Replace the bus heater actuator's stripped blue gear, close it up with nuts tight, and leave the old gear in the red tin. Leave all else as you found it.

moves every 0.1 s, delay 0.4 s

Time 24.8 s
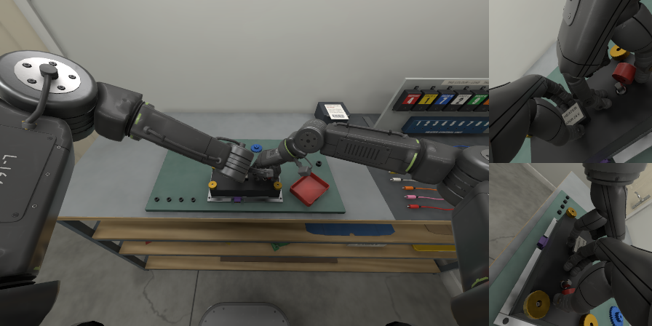C548 R516616340500600500402500521034t512516604i520563606m505562606r492533555l482533550e599561295 L498616343501600500497500400024t513475604i519439605m506439605r491465547l482465543e433532312 E500549

Rt500506500i500494500m500494500 Lt507459474
R499500499t500506500i500494500m500494500
Rt500505500i500494500m500494500
Rt500506500i500494500m500494500
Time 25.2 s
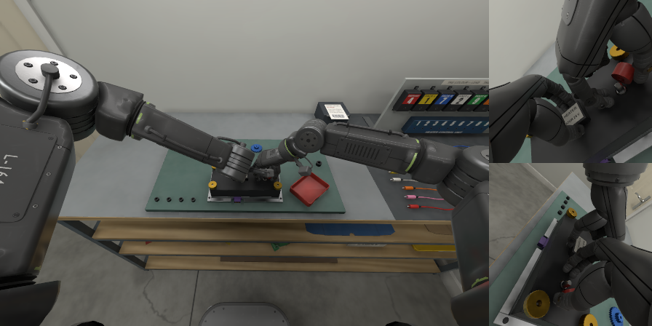C548 R516615340500600500402500520026t513519605i520558606m505557606r492533555l482533550e599561295 L498616343500600500497500400023t512475604i519439605m505439605r491464547l482465543e433532312 E500549

Rt500506500i500494500m500494500
Rt500506499i500494499m500494499
Rt500506499i500493499m500493499
Rt500506500m500499499
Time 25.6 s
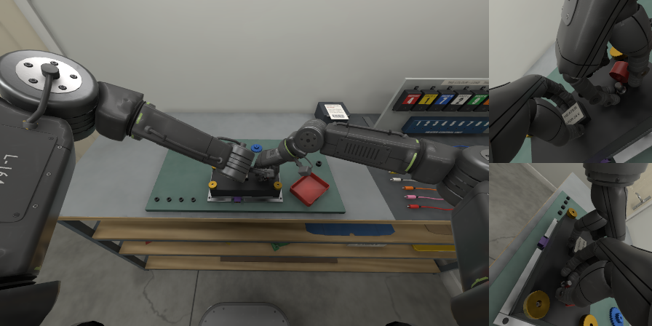C548 R516616340500600500402500520014t513524605i520552606m505551606r492533555l482533550e599561295 L498616343500600500497500400023t513475604i520439605m506439605r491464547l482465543e433532312 E500549

Rt501509497i499497499m499494497l500500499
Rt503526487i497490494m498486491r500500498l501500498
Rt506537475i496484490m498478486
Rt504536475m497476484r500500497l501500498
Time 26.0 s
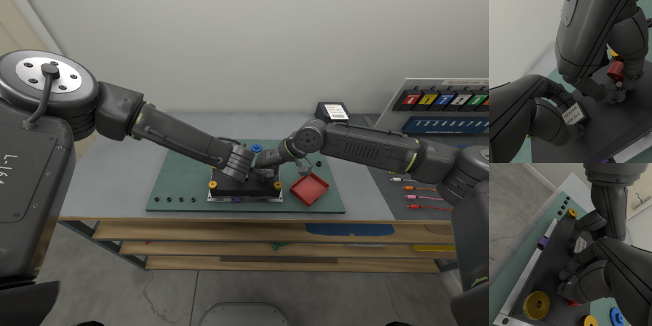C548 R516616340500600500402500520002t513530605i520543605m506547606r492533555l482533550e599561295 L498616343500600500497500400023t513475604i520439605m506439605r491464547l482465543e434532312 E500549

Rt502525484i497487493m496483490l501500498 L499502499
R503499501t504525483i496484492m498482489r500500498 L500505500
R503496501t505527480i495482490m498481487r500500498l500500498 L500507500
R503494501t506526479m498480486r500500498l500500498 L500509500
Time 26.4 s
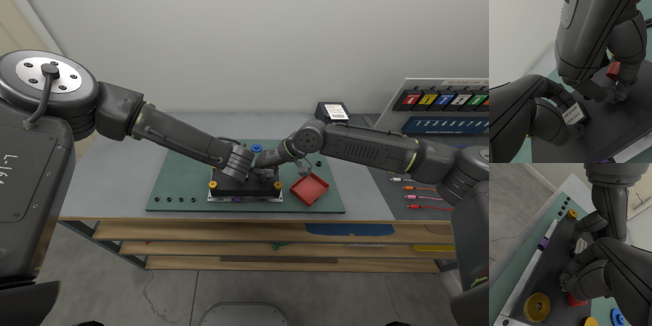C548 R515616340500600500402500520000t514541601i519543604m507545605r492533554l482533548e599561295 L498616343500600500497500400023t513475604i520439605m506439605r491464547l482465543e434532312 E500549

R502492500t506525480i495484491m498479486r500500498 L500512499
R502492500m498479486r500500498l500500498 L500514499
R502493500i495483490r500501498l500501498
R501501501t505523482i495484490m498481487 L501501501500500500500
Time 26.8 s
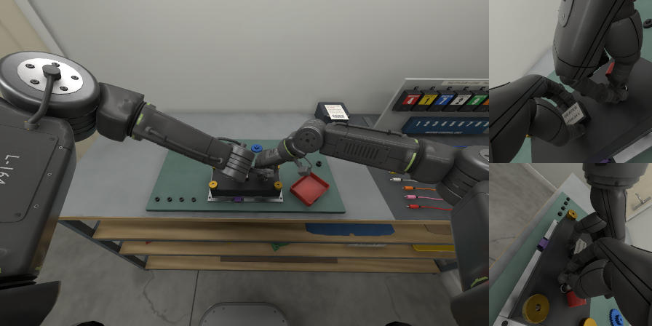C548 R516615340500600500402500520000t513547598i519540603m505544604r492533551l482533546e599561296 L499617343501600501497501400023t513475604i520439605m506439605r491464547l482465543e434533313 E500549

Ri495483490r500501499
Rt506524481m498483488r500501499l500501499
hold
Rt505524480i496484491m498484489
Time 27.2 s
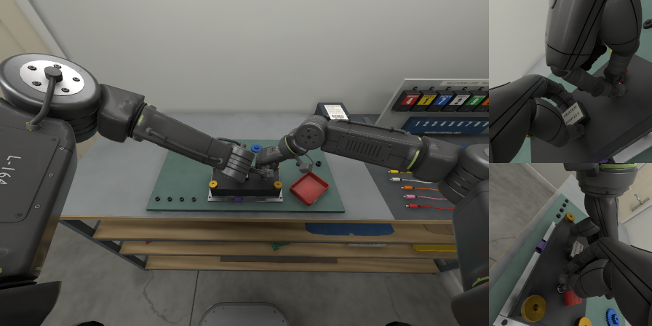C548 R516613341500600500402500520000t513548598i519540603m505540603r492534549l482533544e599560296 L499617344501600501497501400023t513475603i520439605m506439605r491464547l482465543e434533314 E500549

Rt505524479l500501500
Rt503518485i498488495m498491493l500500501
Rt500496498i502504501m500512503r500499502l501499503
Rt498473504i504518504m500527507r500499505l501498506
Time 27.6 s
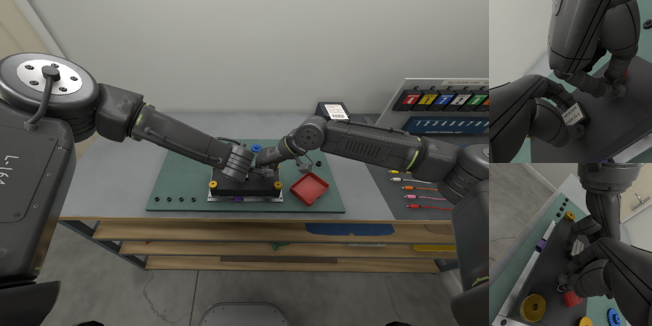C548 R516613340500600500402500520000t513548598i519539603m505538602r492535548l482535543e599560295 L499616343501600501497501400023t513475604i520439605m506439604r491464547l482465543e433533313 E500549

Rt499468505i505521504m501531508l500499504
Ri504520504m499530509
Ri501510501m500516503r500500502l500500501
Rt500494501i500504500l500499502
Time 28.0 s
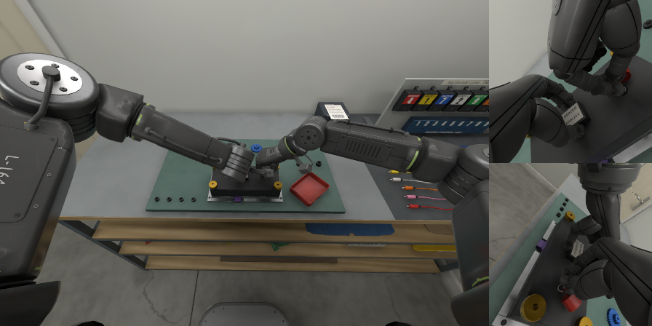C548 R516613340500600500402500520000t513546596i519542604m504534596r492534550l482534546e599560295 L499616343501600501497501400023t513475604i520439605m506439604r491464547l482465543e433533313 E500549

Ri499502499r500500502
Rt501500501l500500501
Ri499500499m500499501r500500502
Ri499500499m501499500
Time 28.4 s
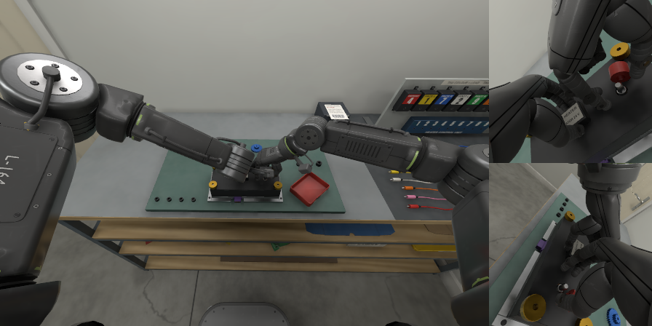C548 R516613340500600500402500520034t511516602i523562608m504563605r492534553l482533548e599560295 L499616343501600501497501400023t513475604i520439605m506439604r491464547l482465543e433533313 E500549

Ri499500499
R500503500
R501506500t501501501i499500499
R501507500
hold
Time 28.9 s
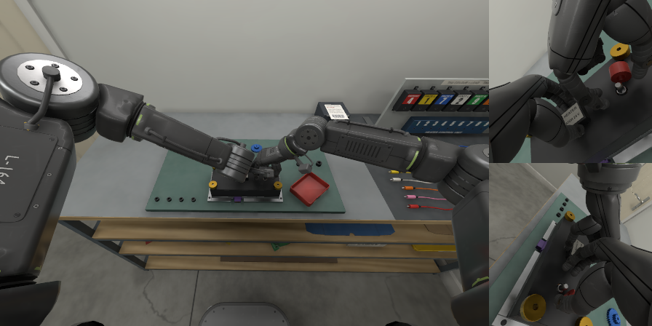C548 R516613340500600500402500520035t511515604i521562607m505563605r492534556l482533550e599560295 L499616343501600501497501400023t513475604i520439605m506439604r491464547l482465543e433533313 E500549

hold
hold
hold
R500500499 L500500500t508455469i497526490m499524489
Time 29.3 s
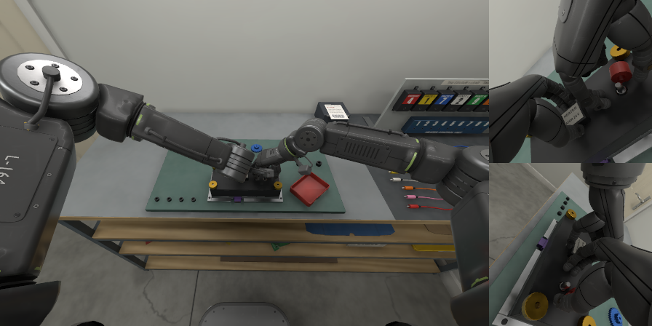C548 R516615340500600500402500520034t512516604i520562605m505563605r492534556l482533550e599561295 L499616343501600501497501400023t513475604i520439605m506439604r491464547l482465543e433533313 E500549

Rt500503500i500497500m500498500 L500500500499500501500t509453465i497528489m499526488
R501500499t500505500i500495500m500496500 Lt509452464
R501500499i500494500m500496500
Rt500505500i500494500m500496500 Lt511452463
Rt500504500i500494500m500496500 Li502528489
Rt500504500i500494500m500496500
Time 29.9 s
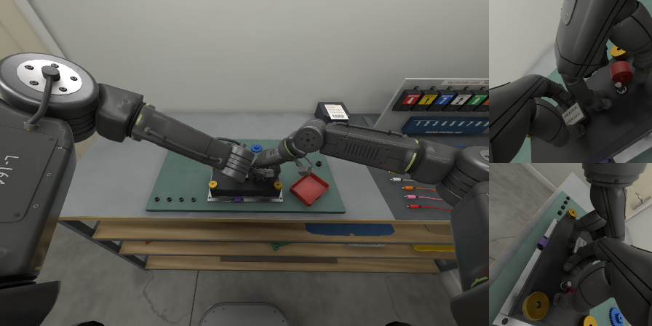C548 R516615340500600500402500520033t512517605i520562605m505563605r492534556l482533550e599561295 L498616343501600501497501400023t513475604i518439605m507439604r491464547l482465543e433533312 E500549

Rt500504500i500494500m500496500 L497500499
Rt500504500i500494500m500496500
Rt500505500i500494500m500496500
Rt500505500i500494500m500496500
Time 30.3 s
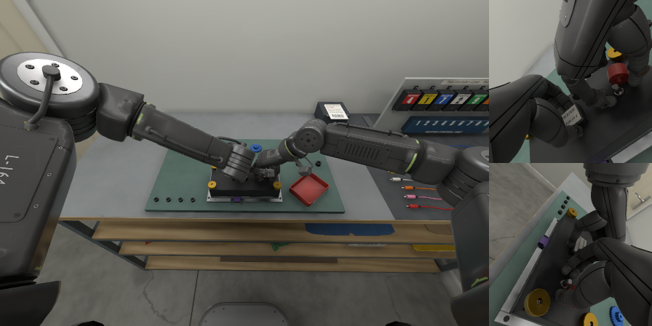C548 R516616340500600500402500520019t512523605i520553606m505557605r492534556l482533550e598561295 L499616343500600500496500400023t510475604i517440605m500440604r491464547l482465543e433533312 E500549

Rt500505500i500494499m500496500
Rt500505500m500496500
Rt500505500m500495500
Rt500503500m500499500
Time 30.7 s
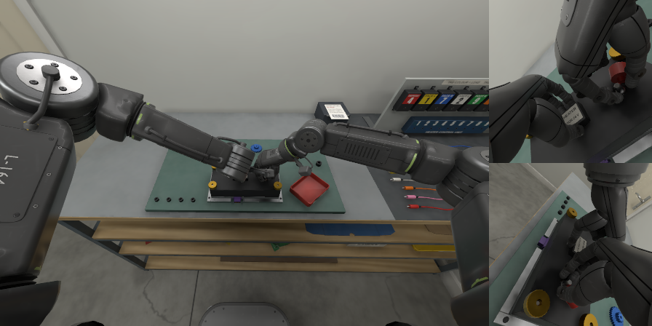C548 R516616340500600500402500520010t513527605i520547606m505553605r492534556l482533550e598561295 L498616343500600500497500400023t512475604i519440605m500440604r491464547l482465543e433533312 E500549

Rt502521490i497491496m499490495r500500499 Lt509452463m504526487
Rt506539473i494481489m499481487r500500497l501500498
Rt510546457i492475483m498474480
Rt509544460m499474481 L500502499
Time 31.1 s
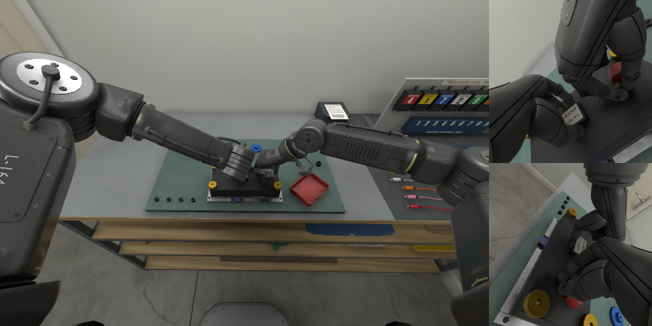C548 R516616340500600500402500520001t513532605i520542605m505549606r492534556l482533550e598561295 L498616343500600500497500400023t512475604i519440605m500440604r491464547l482465543e433533312 E500549

Rt510543461m499472480r500500498l501500498 L500504499
R498496500t510541463r500500498 L500506499m499525488
R498493500i493480486r500500498l500500498 L500508499
R498491500t510542463m499470479r500500498l500500498 L500510499
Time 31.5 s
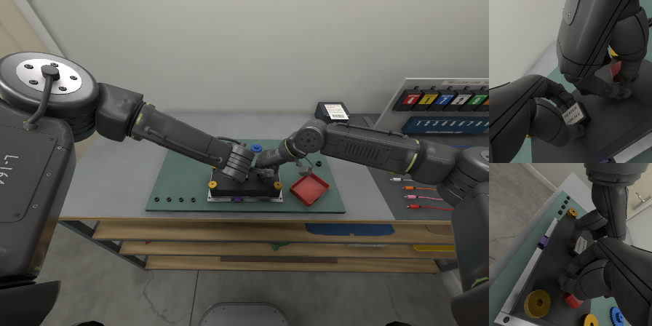C548 R516616340500600500402500520000t512537603i519538604m504549605r492534553l482533548e599561295 L498616343500600500497500400023t513475604i520440605m505439604r491464547l482465543e433533312 E500549

R498489500 L499513500t510453464m502526487
R498489501t510540465i492479485m498470478r499500498l500500498 L499515500
R500491502t511536466i494483488m499476483r499501498 L499516500
R500489502i494484488l500501499 L500517500
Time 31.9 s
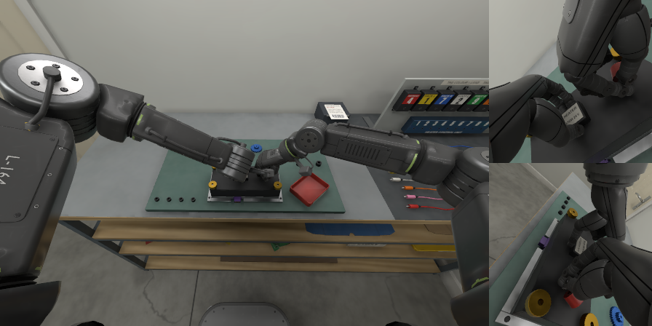C548 R516615340500600500402500520000t512538602i518536603m504550606r492533551l483533546e599561295 L498617343500600501498501400023t512475604i519440605m502439604r491464547l482465543e433533313 E500549

R501488502t510536465r500501499
R500490502t510536465i494483487r500501499l500501499
Rt509533467r500501499l500501499
Rt508527473m499490493r500501499
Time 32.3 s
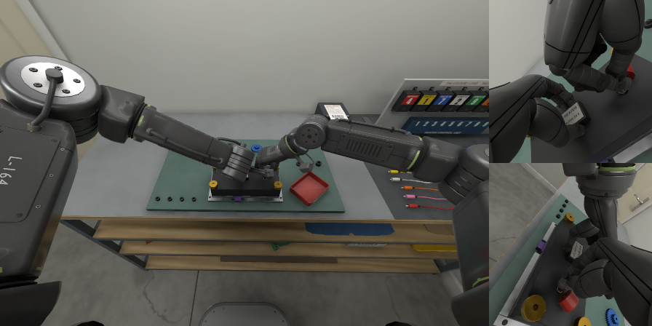C548 R516612341500600500402500520000t512545600i518533602m504544603r492534549l482533544e599560296 L499617344501600501498501400023t513475603i520440605m506440604r491464547l482465543e434534314 E500549

R501500502t507521481i495484488m499496498r500501499l500501499
Rt505516488i497487491m499499500r500501498l500501498
Rt503511494i498490494m499501501
Rt501506499i500493495m499504502r500501498
